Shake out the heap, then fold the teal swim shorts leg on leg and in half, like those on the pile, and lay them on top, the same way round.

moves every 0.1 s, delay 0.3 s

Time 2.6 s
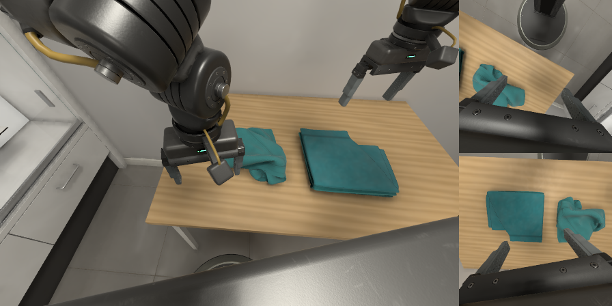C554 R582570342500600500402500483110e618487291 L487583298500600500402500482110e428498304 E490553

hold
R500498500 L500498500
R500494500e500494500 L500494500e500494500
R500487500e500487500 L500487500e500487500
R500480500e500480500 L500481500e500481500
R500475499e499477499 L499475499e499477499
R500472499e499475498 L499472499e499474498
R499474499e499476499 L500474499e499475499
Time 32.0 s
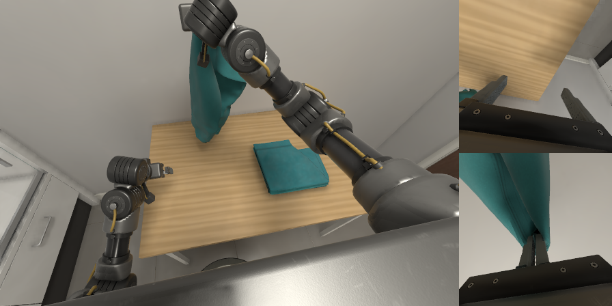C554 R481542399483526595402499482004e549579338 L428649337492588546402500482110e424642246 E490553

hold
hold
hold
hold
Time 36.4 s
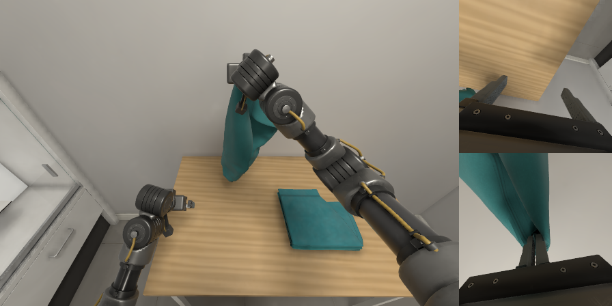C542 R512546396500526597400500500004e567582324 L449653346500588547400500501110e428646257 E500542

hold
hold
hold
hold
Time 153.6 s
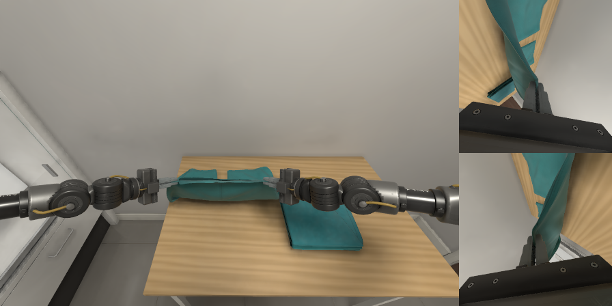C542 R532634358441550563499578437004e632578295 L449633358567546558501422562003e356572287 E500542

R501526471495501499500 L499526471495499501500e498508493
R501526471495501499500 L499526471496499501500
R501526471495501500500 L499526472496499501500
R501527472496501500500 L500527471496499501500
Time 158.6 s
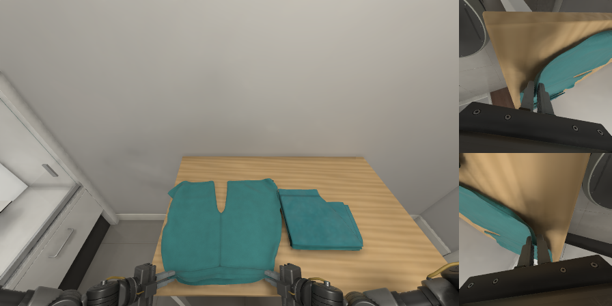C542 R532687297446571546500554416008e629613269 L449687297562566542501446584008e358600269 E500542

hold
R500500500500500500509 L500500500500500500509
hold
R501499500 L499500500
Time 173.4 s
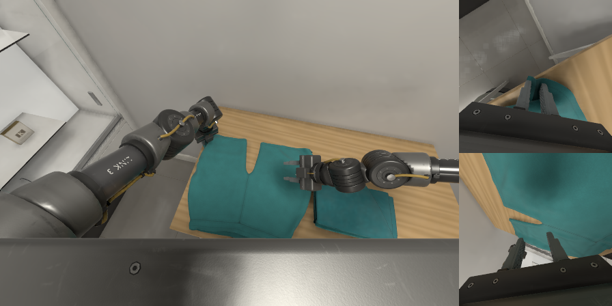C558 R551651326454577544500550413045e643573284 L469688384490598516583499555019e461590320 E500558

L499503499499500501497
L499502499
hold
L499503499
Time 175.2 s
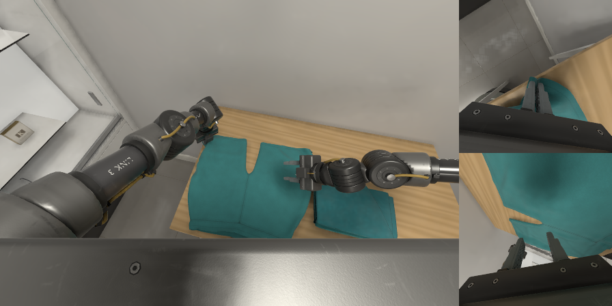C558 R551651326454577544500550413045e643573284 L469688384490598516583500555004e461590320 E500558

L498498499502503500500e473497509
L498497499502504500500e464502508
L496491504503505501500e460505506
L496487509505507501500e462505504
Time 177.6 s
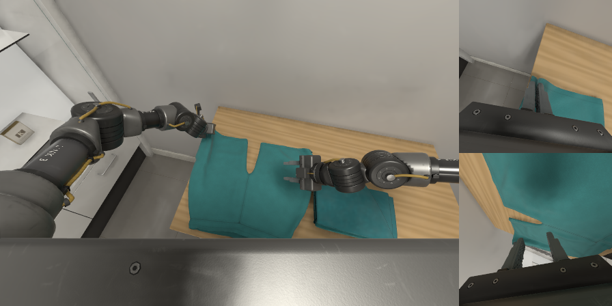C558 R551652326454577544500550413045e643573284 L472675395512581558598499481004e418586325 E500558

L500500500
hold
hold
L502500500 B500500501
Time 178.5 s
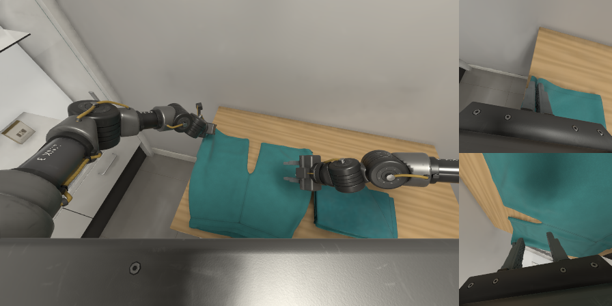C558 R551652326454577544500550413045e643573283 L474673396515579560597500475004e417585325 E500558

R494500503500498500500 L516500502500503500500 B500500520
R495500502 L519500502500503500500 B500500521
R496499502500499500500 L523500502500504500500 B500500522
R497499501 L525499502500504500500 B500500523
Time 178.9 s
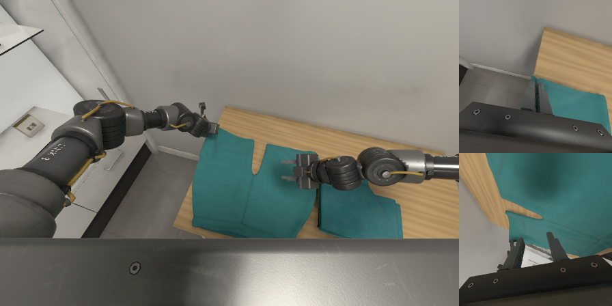C558 R549652327453577543501550413045e641573286 L477673396517579559596500473004e420585325 E500558

R498500501500499500500 L527499502500505500500 B500500523
L528499501500505500500 B500500523
L528500501500505500500 B500500521
R501499499500501500500 L528500501500504500500 B500500519
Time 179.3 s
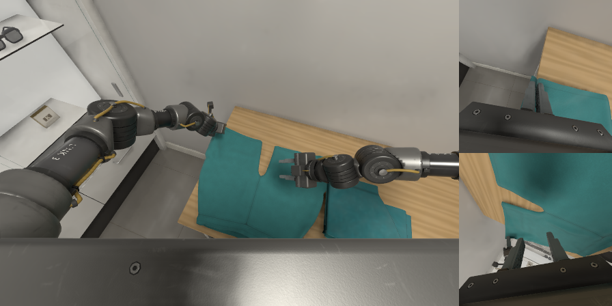C558 R547652327452577543503550413045e640574288 L486674397519579558595500469004e427586326 E500558

R502499498 L527499500501504500500 B500500517
R504500498500501500500 L525499499501504500500 B500500514
R505500498500501500500 L522499499500504500500 B500500511
R505500497 L518500500500503500500 B500500507
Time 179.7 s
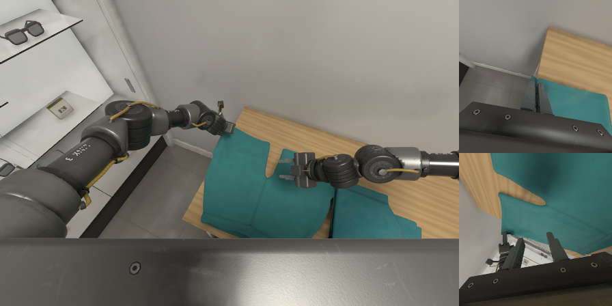C558 R547652327452577543503550413045e640574287 L498674397524579556593500462004e437587326 E500558

R506500497500502500500 L515500500500503500500 B500500504
R506500497 L512500499
R505500497500502500500 L509499499
R504500498 L507500499500501500500
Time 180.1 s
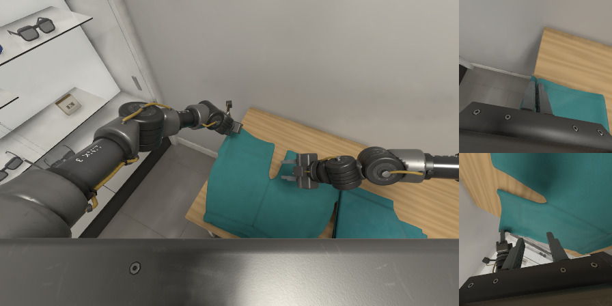C558 R549652327453577543502550413045e641573286 L506673397526579556591500458004e444587325 E500558

R503500498 L505500499
hold
hold
R499500500
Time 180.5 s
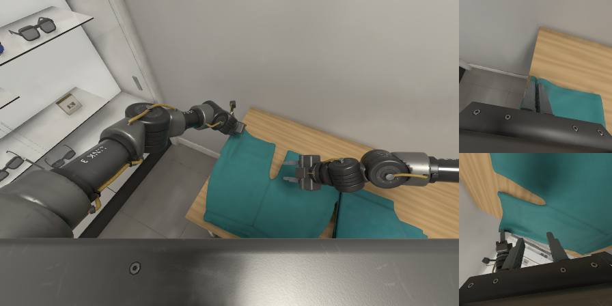C558 R551652326454577544500550413045e642573284 L509673397527579555590500456004e448587324 E500558

hold
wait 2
R490503495497498495500
R480506490495495490497
R474507488494494487500
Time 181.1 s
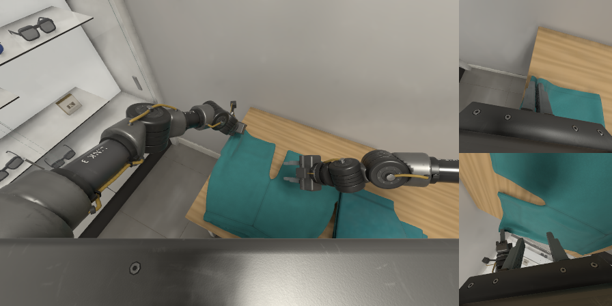C558 R551652326454577544500550413045e643573284 L510673397527579555590500456004e448587324 E500558

R474508488493494486500
R475508487493494486500
R475508487493494486500
R476508487493494486500
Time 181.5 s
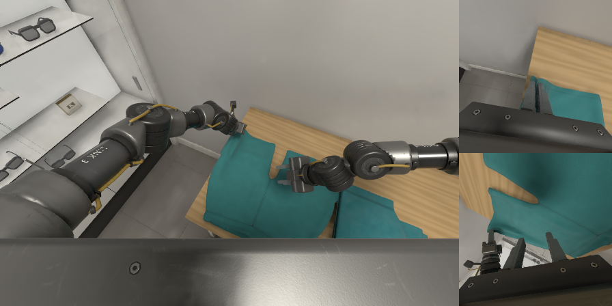C558 R544654322461584537510544411042e635573295 L510673397527579555590500456004e448587324 E500558

R476508488493494486497e422483548
R476508488493494486500
R475507488493494486500
R475507488494494486500
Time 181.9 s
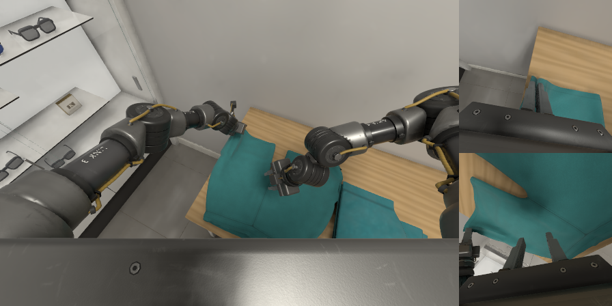C558 R534657317474593526525532409039e611570317 L510673397527579555590500456004e448587324 E500558

R476507487494494486497
R476508487493494486500
R475508487493493487500
R475509487496491491500
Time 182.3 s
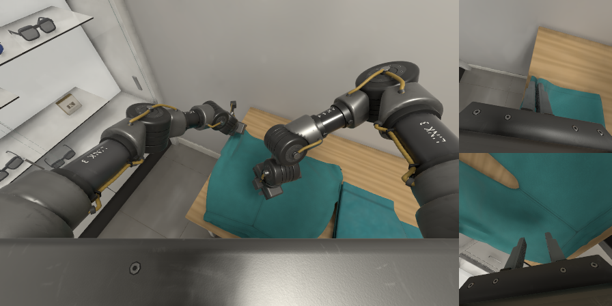C558 R524660312490598516537518409036e583565329 L510674397527579555590500456004e448587324 E500558

R475510487499488495500
R476511487500486498500
R476511487499485499500
R476511487499485499500
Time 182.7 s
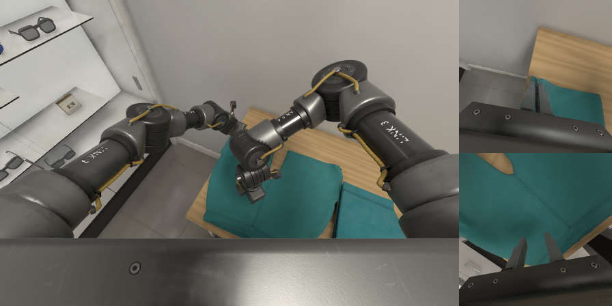C558 R515664307503600508548506413036e559566331 L510674397527579555590500456004e449587324 E500558

R475511487499485499500e470508492
R475511487500485499500e470508491
R475511488500486499500e472507491
R475512487500486499500
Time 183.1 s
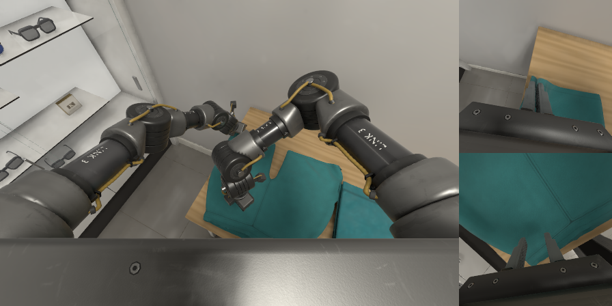C558 R505668302504600508565503424036e547570329 L510673397527579555590500456004e448587324 E500558

R475511487499485499500
R475511487499485500500
R476511487500485500500e479514487
R476511487500486499500e481519485
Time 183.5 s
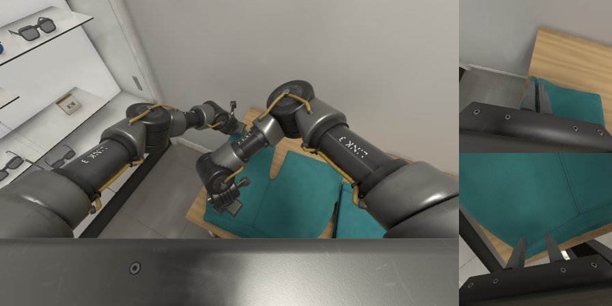C558 R495673297504600508579502439036e535574325 L510673397527579555590500456004e448587324 E500558

R477510488500486499500
R485507493
R493503497500496500500
hold
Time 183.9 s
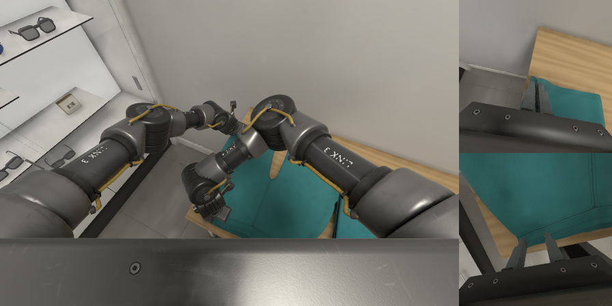C558 R485677293504600508590500456036e526579320 L510673397527579555590500456004e448587324 E500558

hold
hold
hold
R498506500
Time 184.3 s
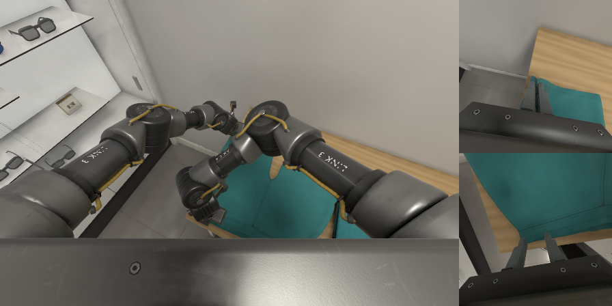C558 R483679291503600508592500461036e523581317 L510674397527579555590500456004e448587324 E500558

R496512500e502514495
R495515500e504521493
R496514501e504519493
R498509501
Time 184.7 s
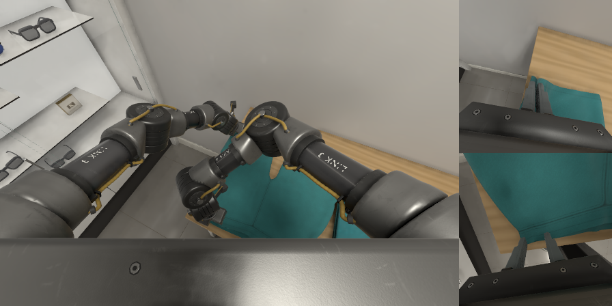C558 R482680292503600508592500461036e523581317 L510673397527579555590500456004e448587324 E500558

R499504500
hold
hold
hold
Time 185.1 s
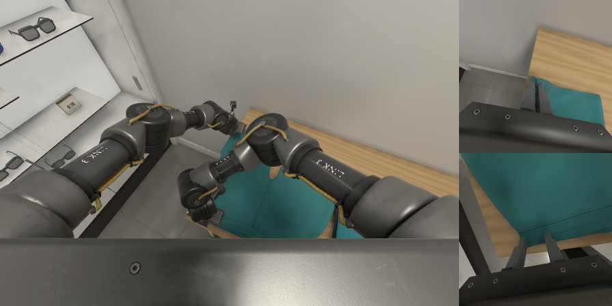C558 R481685292503600508592500461036e524588315 L510674397527579555590500456004e448587324 E500558

R500501500
R500502500
R500504500
R500504500
R500504500
R500504500e503507498
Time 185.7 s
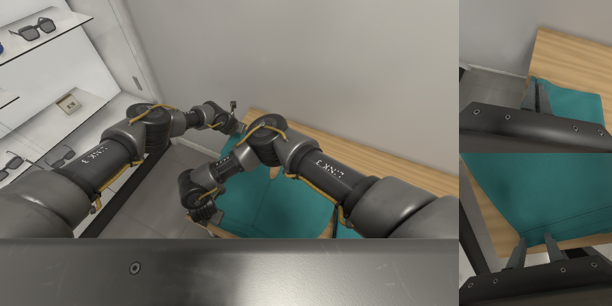C558 R481685292503600508592500461036e524588314 L510674397527579555590500456004e448587324 E500558

R500505500e505510497
R500505500e505511497
R500504500e504508497
R500504500
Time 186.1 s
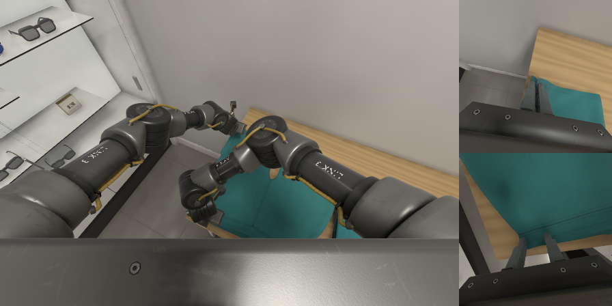C558 R481687292503600508592500461036e524590314 L510674397527579555590500456004e448587324 E500558

R500500500
hold
hold
hold
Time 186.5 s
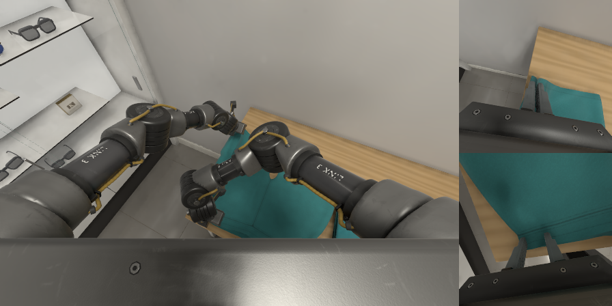C558 R480688292503600508592500461036e526593313 L510674397527579555590500456004e448587324 E500558

hold
hold
hold
hold
R500501500
R500502500
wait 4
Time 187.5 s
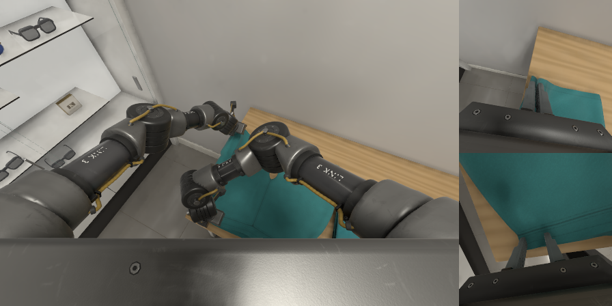C558 R480688292503600508592500461036e526593313 L510674397527579555590500456004e448587324 E500558

R500502500500500500494
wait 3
R500502500500501500492
hold
R500502500500500500497
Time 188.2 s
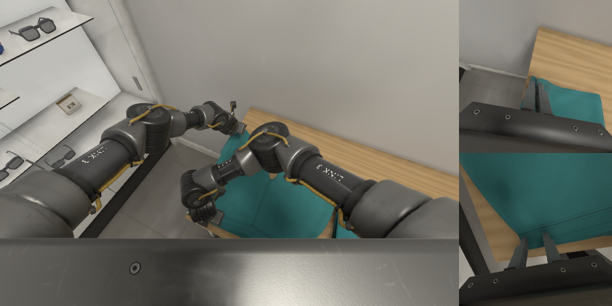C558 R480688292503600508592500461030e526593313 L510674397527579555590500456004e448587324 E500558

hold
R500502500500500500492
hold
R500501500500500500497
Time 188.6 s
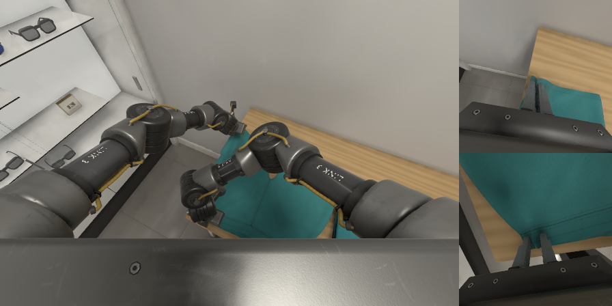C558 R481688292504600508592500461020e526593313 L510674397527579555590500456004e448587324 E500558

hold
R500502501500500500495
R500502500500500500495
R500502500
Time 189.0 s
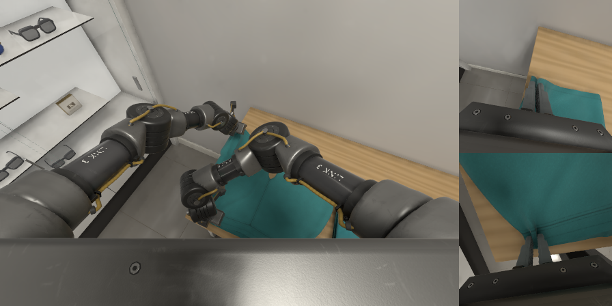C558 R481688292504600508592500461011e526593313 L510674397527579555590500456004e448587324 E500558

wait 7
R501496500 L501495500500499500500
R503491499500499501500 L502489499500499499500
R504488499499499501500 L503485499500498498500
R505487498499498501500 L503484499499498498500
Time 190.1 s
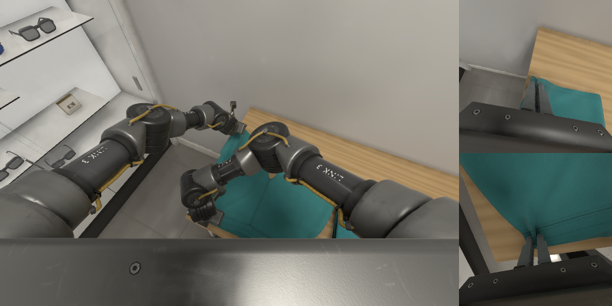C558 R481688292504600508592500461009e526593313 L510674397527579555590500456004e448587324 E500558

R507486497499497500500 L505482498500498498500
R509485495499496500500 L506480497501498498500
R511485495499495500500e503485509 L507478495501497497500
R512485494499495500500e500480510 L508477495501497497500
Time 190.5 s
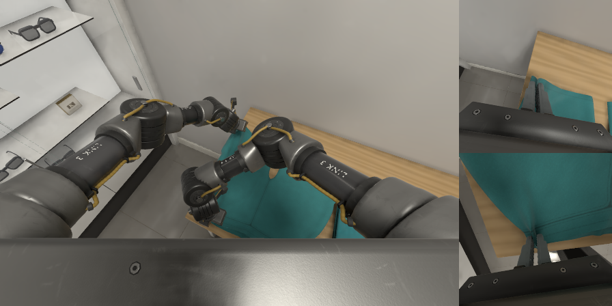C558 R482684291502600507593500462008e528591315 L511668396527579555591497459004e446585325 E500558

R513485494499495500500e501480510 L508477495501497496500
R513485494499495500500 L508478496501497496500
R513485495499495500500 L507478496502497497500
R512486495499495499500 L507479496502498497500
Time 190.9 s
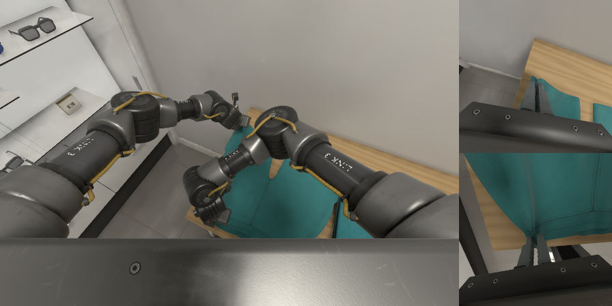C558 R486678290502600506595500468008e529586318 L514660395528577557592495462004e443581327 E500558

R508491496 L505486497
L502494499500499499500
R500500499500499500500
R499500500
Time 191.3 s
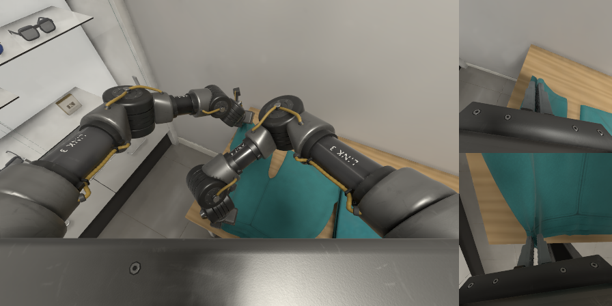C558 R491672287502600505597500475008e531580321 L517651393529574560593491465004e440578329 E500558

R500500500
hold
hold
hold
